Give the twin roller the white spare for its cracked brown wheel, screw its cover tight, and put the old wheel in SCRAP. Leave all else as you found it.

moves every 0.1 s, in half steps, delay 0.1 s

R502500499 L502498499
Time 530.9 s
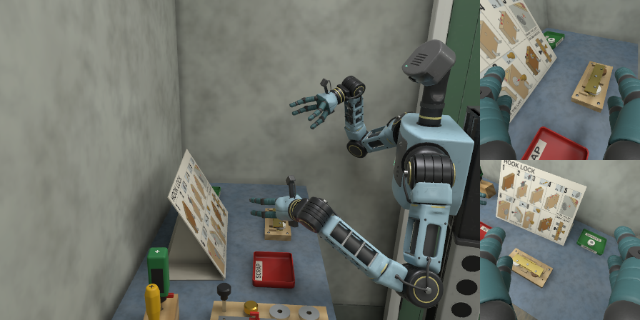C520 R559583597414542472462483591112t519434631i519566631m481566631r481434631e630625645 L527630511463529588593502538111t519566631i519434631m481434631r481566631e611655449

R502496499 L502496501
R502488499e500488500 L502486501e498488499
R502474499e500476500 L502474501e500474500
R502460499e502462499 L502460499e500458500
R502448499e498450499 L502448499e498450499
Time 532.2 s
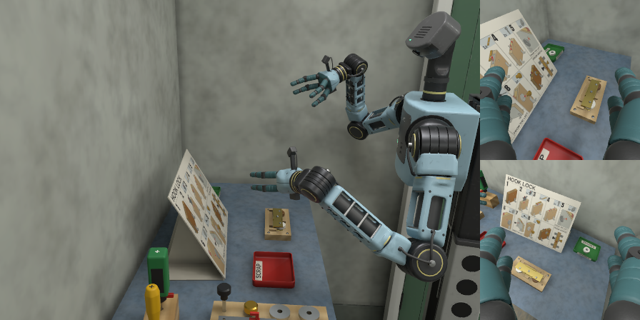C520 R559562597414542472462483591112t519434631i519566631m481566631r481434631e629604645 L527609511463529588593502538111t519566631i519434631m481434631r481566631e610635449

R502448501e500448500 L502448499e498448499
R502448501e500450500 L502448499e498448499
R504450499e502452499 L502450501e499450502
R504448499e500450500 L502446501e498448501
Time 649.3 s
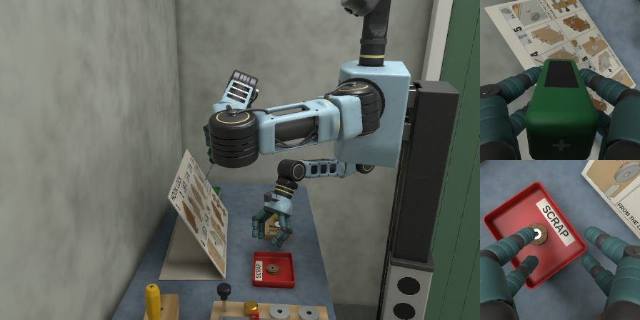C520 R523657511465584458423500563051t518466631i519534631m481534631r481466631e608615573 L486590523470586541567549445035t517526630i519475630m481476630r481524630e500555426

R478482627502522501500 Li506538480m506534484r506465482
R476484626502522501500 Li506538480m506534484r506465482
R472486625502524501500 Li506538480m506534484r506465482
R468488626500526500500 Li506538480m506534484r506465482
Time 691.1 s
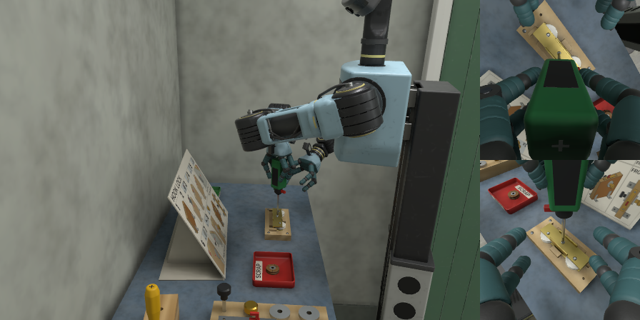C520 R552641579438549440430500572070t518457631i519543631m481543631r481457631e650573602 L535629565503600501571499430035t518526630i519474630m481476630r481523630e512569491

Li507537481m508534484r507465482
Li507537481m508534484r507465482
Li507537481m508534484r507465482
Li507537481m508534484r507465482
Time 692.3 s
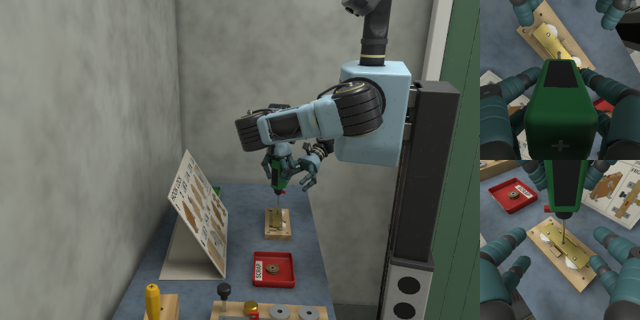C520 R552641579438549440430500572070t518457631i519543631m481543631r481457631e650573602 L535630565503600501571499430035t518526630i519474630m481476630r481523630e512570491

Li507538480m508534484r507465482
Li507538480m508534484r507465482
Li507537480m508534484r507465482
Li507537480m508534484r507465482
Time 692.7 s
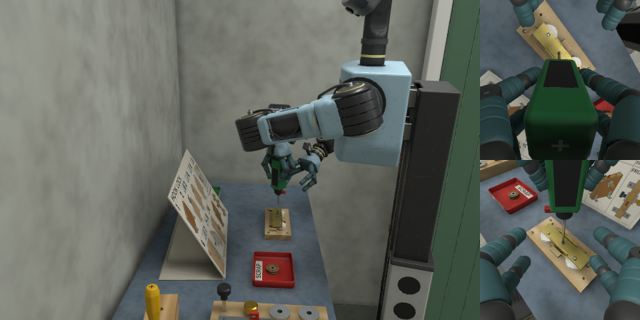C520 R552641579438549440430500572070t518457631i519543631m481543631r481457631e650573602 L535630565503600501572499430035t518526630i519474630m481476630r481523630e512570492

Li507537481m508534484r507465482
Li507538481m508534484r507465482
Li507538480m508534484r507465482
L501506496i507538480m508534484r507465482
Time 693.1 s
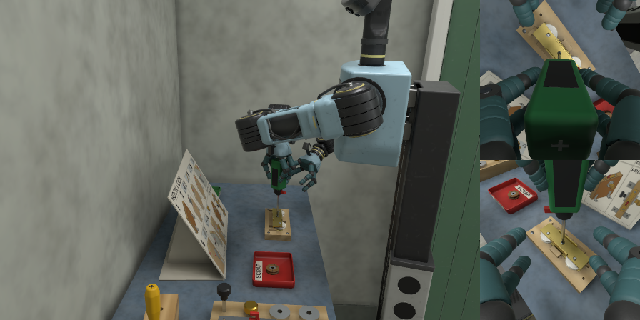C520 R552641579438549440430500572070t518457631i519543631m481543631r481457631e650573602 L535630565503600501572499430035t518526630i519474630m481476630r481523630e512570492

L501508496i507538481m508534484r507465482
Li507538481m508534484r507465482
Li507538480m508534484r507465482
Li507538480m508534484r507465482
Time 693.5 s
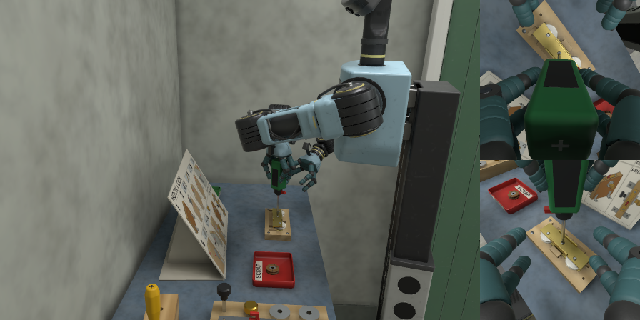C520 R552641579438549440430500572070t518457631i519543631m481543631r481457631e650573602 L535630565503600501572499430035t518526630i519474630m481476630r481523630e512570491

Li507538480m508534484r507465482
Li507538480m508534484r507465482
Li507538480m508534484r507465482
Lt499476492i507538480m508534484r507465482
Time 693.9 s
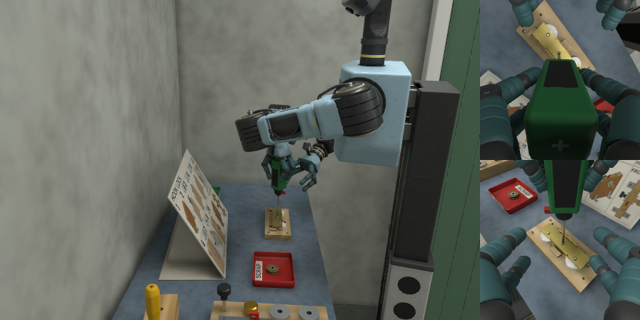C520 R552641579438549440430500572070t518457631i519543631m481543631r481457631e650573602 L535630565503600501572499430035t518526630i519474630m481476630r481523630e512570491

Li507538480m508534484r507465482
Li507538480m508534484r507465482
Li507538480m508534484r507465482
Li507538480m508534484r507465482
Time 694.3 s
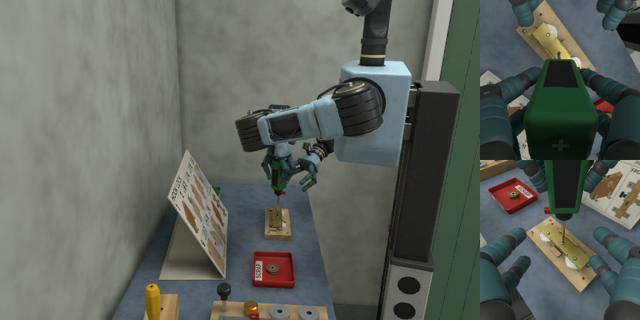C520 R552641579438549440430500572070t518457631i519543631m481543631r481457631e650573602 L535630565503600501572499430035t518526630i519474630m481476630r481523630e512570491

Li507538480m508534484r507465482
Li507538480m508534484r507465482
Li507538480m508534484r507465482
Li507538480m508534484r507465481
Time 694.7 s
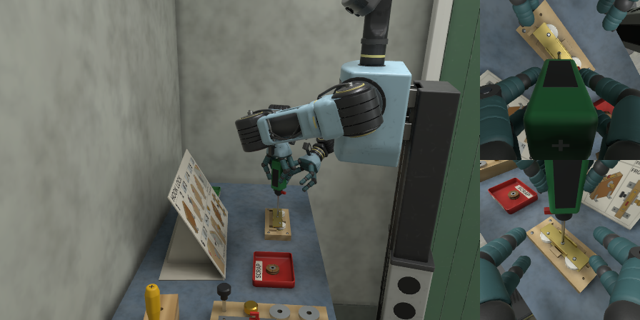C520 R552641579438549440430500572070t518457631i519543631m481543631r481457631e650573602 L536630565503600501572499431035t518525630i519474630m481476630r481524630e512570491

Li507538480m508534484r507465481
L499506496i507538480m508534484r507465482
Li507538480m508534484r507465482
Li507538480m508534484r507465482
Li507538480m508534484r507465482
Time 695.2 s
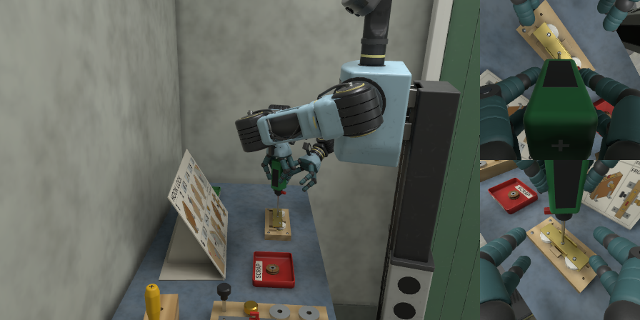C520 R552641579438549440430500572070t518457631i519543631m481543631r481457631e650573602 L535630565503600501573499431035t518525630i519474630m481476630r481524630e512570491

Li507538480m508534484r507465482
Li507538480m508534484r507465482
Li507538480m508534484r507465482
L501506498499500502500i507538480m508534484r507465482
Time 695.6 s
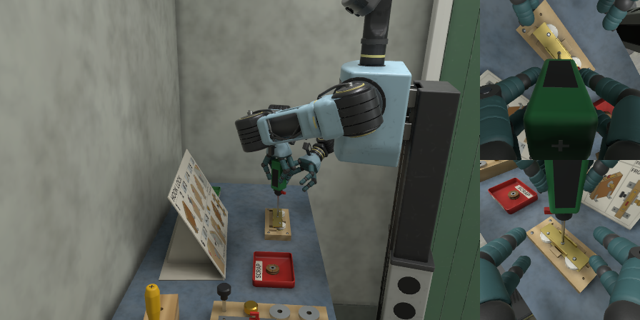C520 R552641579438549440430500572070t518457631i519543631m481543631r481457631e650573602 L535630565503600501572499431035t518525630i519474630m481476630r481523630e512570491

L501502498499492502500i507538480m508534484r507465482
L499498498500490500500i507538480m508534484r507465482
L499498498500492500500i507538480m508534484r507465482
Li507538480m508534484r507465482
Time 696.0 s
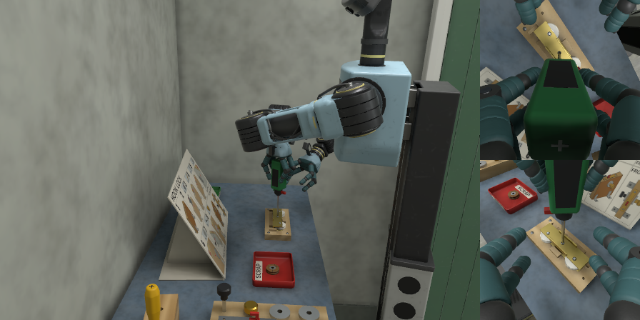C520 R552641579438549440430500572070t518457631i519543631m481543631r481457631e650573602 L535630565503600501575498434035t517526630i519474630m481476630r481523630e512570491

Li507538480m508534484r507465482
Li507538480m508534484r507465482
Li507538480m508534483r507465482
L501496498i507538480m508534483r507465482
L501492498i507538480m508534484r507465482
L499474496i507538480m508534484r507465482
L500444494i507538480m508535483r507465482
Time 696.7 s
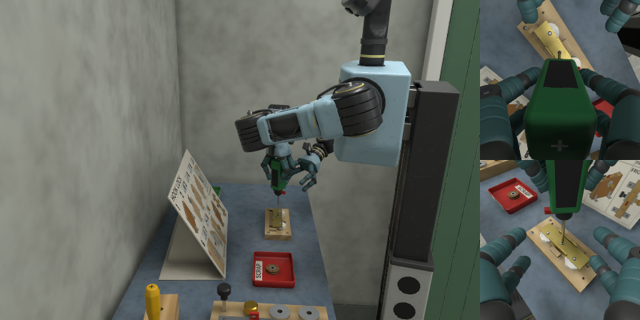C520 R551641579438549440430500572070t518457631i519543631m481543631r481457631e650573602 L535630565503600500576498435035t517526630i519474630m481476630r481523630e512570491

L491422479501496502500i507538480m508534484r507465482
L476416452505492504500i507538480m508534484r507465482
L458420421509488505500i507538480m508534484r507465482
L447426402513484506500i507538480m508534483r507465482e441484394
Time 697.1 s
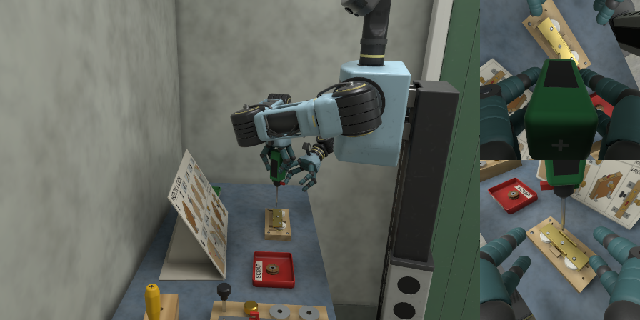C520 R552641579438549439430500572070t518457631i519543631m481543631r481457631e650573602 L533619562501600502577500436035t517526630i519474630m481476630r481523630e508565488

L440432391512482508500i507538480m508534483r507465482
L439440387512482508500i507538480m508534483r507465482
L439446387510482507500i507538480m507534484r507465482
L437454384509480507500i507538480m507534484r507465482
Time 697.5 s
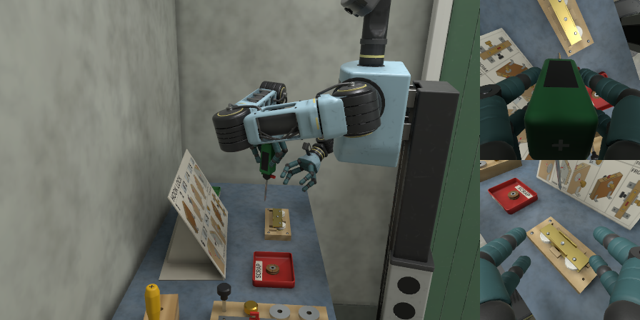C520 R551641578438549439430500572070t518457631i519543631m481543631r481457631e650573602 L523607545497599510583508444035t517526630i519474630m481476630r481523630e498562468

L436460382505480505500i507538480m507534483r507465482
L435470379503480505500i507538480m507535483r507465482
L433478379499480504500i507538480m507534483r507465482
L433486379497478503500i507538480m507534483r507465482
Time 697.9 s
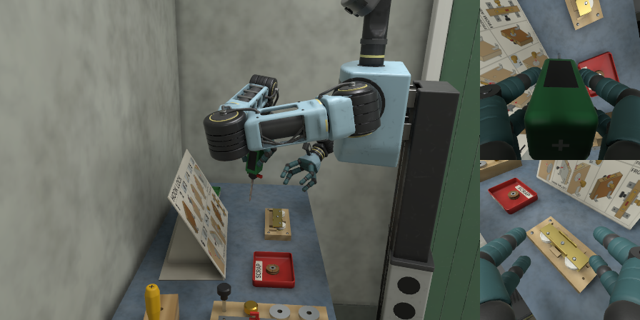C520 R551641579438549439430500572070t518457631i519543631m481543631r481457631e651573602 L512600526492599515588514455035t517526630i519474630m481476630r481523630e496559445

L433492379495478503500i507538480m507534483r507465482
L433494377495478503500i507538480m507534483r507465482
L431494376495478503500i507538480m507534483r507465482
L433494377495478503500i507538480m507534483r507465482
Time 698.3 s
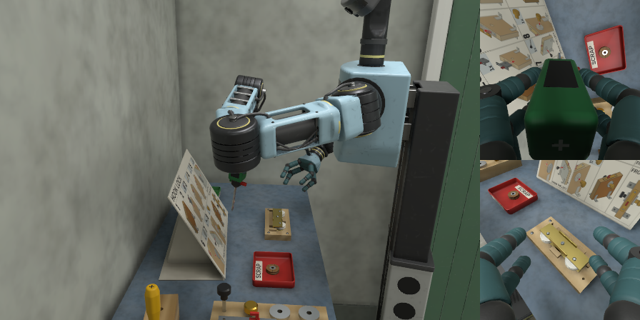C520 R551641579438549439430500572070t518457631i519543631m481543631r481457631e650573602 L499598505489599512593515466035t517526630i519474630m481476630r481523630e501557423

L433496379495478503500i507538480m507534483r507465482
L433498379495480503500i507538480m507535483r507465482
L433502379495480503500i507538480m507535483r507465482
L433508379494480500500i507538480m507534483r507465482
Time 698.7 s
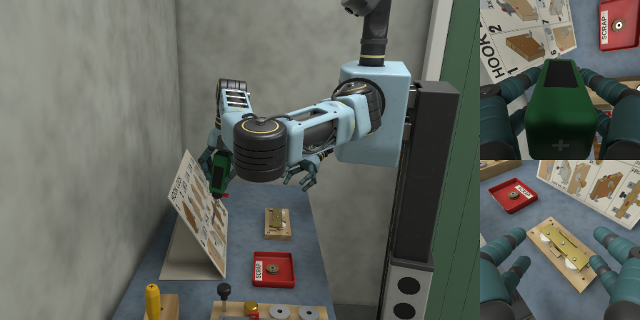C520 R551641578438549439430500572070t518457631i519543631m481543631r481457631e650573602 L487598484486599509596516478035t517526630i519474630m481476630r481523630e512554406

L433516379495478496500i507538480m507534483r507465482
L432524381495478495500i507538480m507534483r507465482
L434532383496480493500i507538480m507535483r507465482
L435542386496480491500i507538480m507535483r507465482
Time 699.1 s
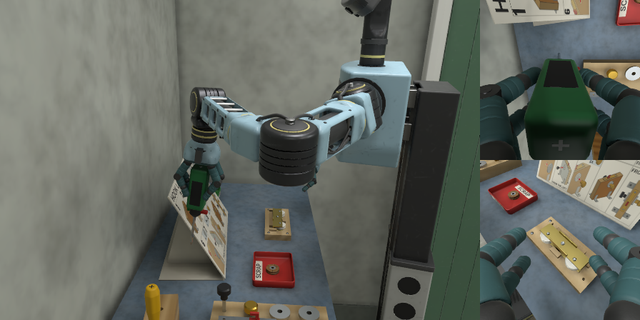C520 R551640578438549440430500572070t518457631i519543631m481543631r481457631e650573602 L475601463487599505599513490035t517526630i519474630m481476630r481523630e522551396

L436548388498480487500i507538480m507535483r507465482
L438554389498480485500i507538480m507535483r507465482
L444552399498482487500i507538480m507535483r507465482
L455542416499486489500i507538480m507535483r507465482
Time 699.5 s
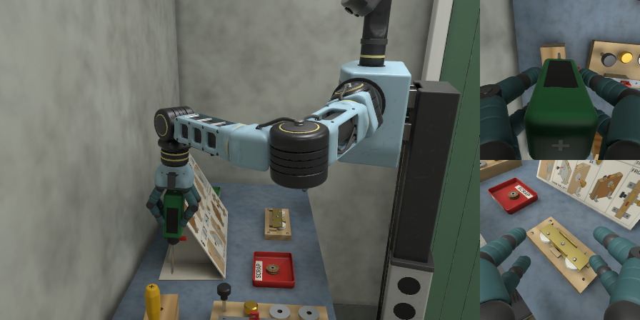C520 R551640578438549440430500572070t518457631i519543631m481543631r481457631e650573602 L463609444495600502600505501035t517526630i519474630m481476630r481523630e525552394

L471528442498490493500i507538480m507535483r507465482
L486514469i507538480m507535483r507465482
Li507538480m507535483r507465482
L501498498i507538480m507535483r507465482
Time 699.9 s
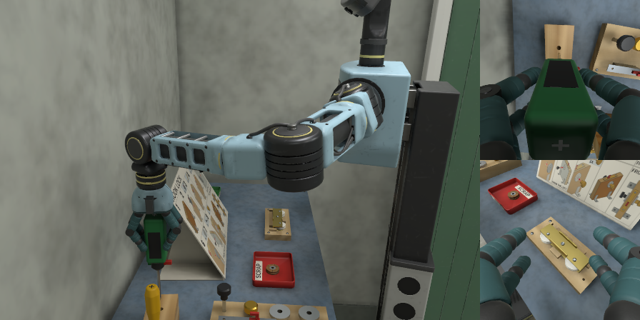C520 R551640578438550440430500572070t518457631i519543631m481543631r481457631e650573602 L456615432500600502600500508035t517526630i519474630m481476630r481523630e524553395

Li507538480m507535483r507465482
Li507538480m507535483r507465482
Li507538480m507535483r507465482
Li507538480m507535483r507465482
L503496503i507538480m507535483r507465482
Li507538480m507535483r507465482
